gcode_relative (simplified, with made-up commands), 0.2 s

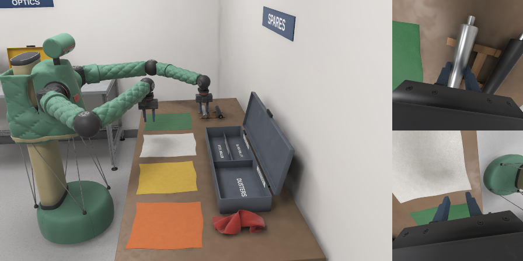R 624 -236 913, 0 0 -100, -100 -4 0, 38. L 960 76 832, 0 0 -100, 100 5 0, 31. Base. Camera 849 -2092 1686, 2 91 -42, 100 -3 -2

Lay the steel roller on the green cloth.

T2 G91 G1 X-5.3 Y-0.9 Z27.0 A0.0 B0.0 C0.0 S0.0
